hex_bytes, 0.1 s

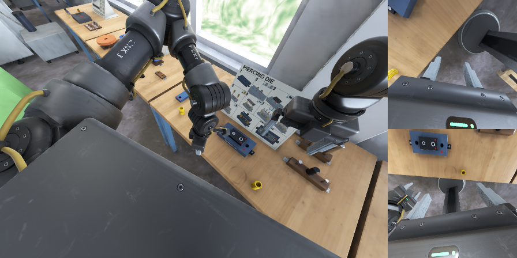R 253 312 160, 0 100 0, 88 0 -48, 110. L 29 523 237, 0 100 1, -28 1 -96, 54. Base. Camera 676, 0 85 53, 100 0 0

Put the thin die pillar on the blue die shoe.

80080080080080080000080080080080080080082E800800800
